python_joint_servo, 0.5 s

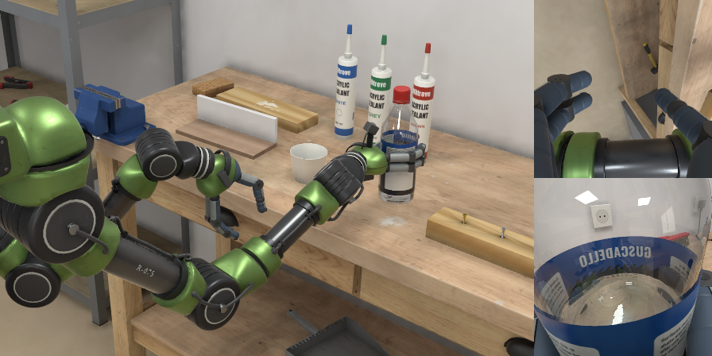R joints 8 39 75 43 -31 50, 903 -346 1039, 89 -46 2, -46 -89 2, 19, tips 0 -21 142, 12 15 143, -12 15 143. L joints -44 28 113 -18 -76 -158, 554 -177 962, 37 -29 -88, 86 -26 44, 60, tips 0 39 146, 12 -38 147, -12 -38 147. Torso joints 459. Camera -486 -1090 1772, 68 56 -46, 64 -77 1
right.servo_j([0.142, 0.684, 1.306, 0.755, -0.541, 0.864])
right.gripper.move(0.019)
right.move_thumb(0.000, -0.021, 0.142)
right.move_index(0.012, 0.015, 0.143)
right.move_middle(-0.012, 0.015, 0.143)
left.servo_j([-0.764, 0.486, 1.978, -0.308, -1.324, -2.762])
left.gripper.move(0.060)
left.move_thumb(0.000, 0.039, 0.146)
left.move_index(0.012, -0.038, 0.147)
left.move_middle(-0.012, -0.038, 0.147)
torso.move(0.459)

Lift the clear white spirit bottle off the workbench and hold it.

right.servo_j([0.290, 0.374, 1.814, 0.972, -0.889, 0.680])
right.gripper.move(0.004)
right.move_thumb(0.000, 0.000, 0.134)
right.move_index(0.012, 0.004, 0.140)
right.move_middle(-0.012, 0.004, 0.140)
left.servo_j([-0.798, 0.526, 1.887, -0.311, -1.275, -2.744])
